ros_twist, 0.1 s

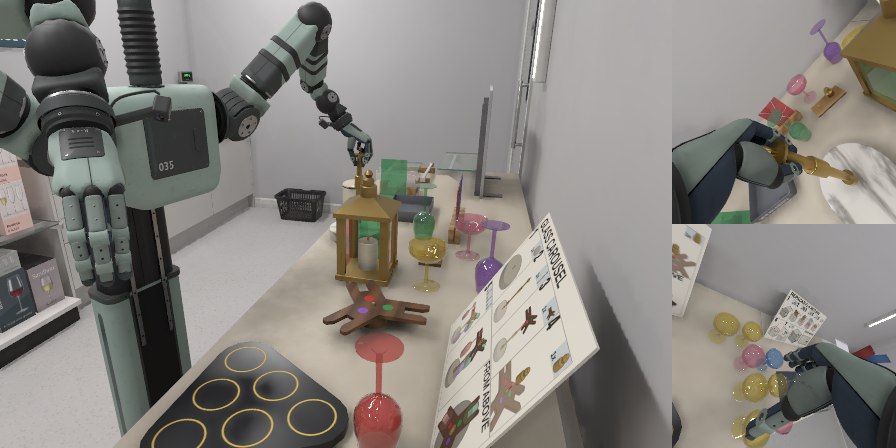R 487 -363 349, 0 0 -100, 87 -50 0, 81, tips 13 -10 103, 18 89 104, 3 90 105, -11 90 102. L 219 571 238, 0 0 -100, -92 -39 0, 8, tips 13 -28 104, 21 -50 106, 5 -47 104, -8 -36 47. Base. Camera 881 -578 513, -52 79 -33, 84 54 -1

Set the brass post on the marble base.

right_twist: {linear: {x: 0.000, y: 0.000, z: 0.000}, angular: {x: 0.00, y: 0.00, z: 0.00}}
right_gripper: {position: 0.081}
right_thumb: {thumb_x: 0.000, thumb_y: 0.000, thumb_z: 0.000}
right_index: {index_x: 0.000, index_y: 0.000, index_z: 0.000}
right_middle: {middle_x: 0.000, middle_y: 0.000, middle_z: 0.000}
right_ring: {ring_x: 0.000, ring_y: 0.000, ring_z: 0.000}
left_twist: {linear: {x: -0.002, y: -0.002, z: -0.007}, angular: {x: 0.00, y: 0.00, z: 0.00}}
left_gripper: {position: 0.000}
left_thumb: {thumb_x: 0.011, thumb_y: -0.002, thumb_z: 0.001}
left_index: {index_x: 0.000, index_y: 0.011, index_z: 0.000}
left_middle: {middle_x: 0.000, middle_y: 0.000, middle_z: 0.000}
left_ring: {ring_x: 0.000, ring_y: 0.000, ring_z: 0.000}
cmd_vel: {linear: {x: 0.000, y: 0.000}, angular: {z: 0.00}}
